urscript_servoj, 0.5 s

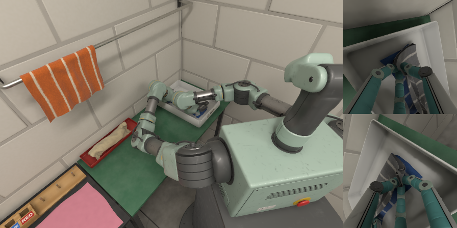R joints 80 -15 -100 67 101 -133 -3, 553 63 867, 44 -46 -77, -53 56 -64, 4, tips 0 -6 147, 10 6 147, -9 9 148. L joints 48 27 -32 81 76 -86 -166, 682 187 865, 52 -37 -77, 63 -45 64, 1, tips 0 10 147, 4 -6 147, -7 -5 148. Torso joints 349. Base. Camera -189 309 1625, 69 -9 -72, -16 -99 -3
servoj([1.3878, -0.2534, -1.7379, 1.1668, 1.7612, -2.3164, -0.0565]) # right
rq_move(247) # right
set_thumb([0.000, -0.006, 0.147]) # right
set_index([0.010, 0.006, 0.147]) # right
set_middle([-0.009, 0.009, 0.148]) # right
servoj([0.8379, 0.4689, -0.5592, 1.4054, 1.3341, -1.4963, -2.8920]) # left
rq_move(253) # left
set_thumb([0.000, 0.010, 0.147]) # left
set_index([0.004, -0.006, 0.147]) # left
set_middle([-0.007, -0.005, 0.148]) # left
set_torso([0.349])
set_base([0.000, 0.000, 0.0000])

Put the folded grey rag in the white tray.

servoj([1.3929, -0.2462, -1.7265, 1.1756, 1.7715, -2.3118, -0.0624]) # right
rq_move(206) # right
set_thumb([0.000, -0.021, 0.147]) # right
set_index([0.018, 0.010, 0.147]) # right
set_middle([-0.018, 0.010, 0.146]) # right
servoj([0.8539, 0.4685, -0.5699, 1.4004, 1.3446, -1.5254, -2.8728]) # left
rq_move(205) # left
set_thumb([0.000, 0.021, 0.147]) # left
set_index([0.019, -0.010, 0.147]) # left
set_middle([-0.018, -0.010, 0.147]) # left
set_base([0.000, 0.000, -0.0003])
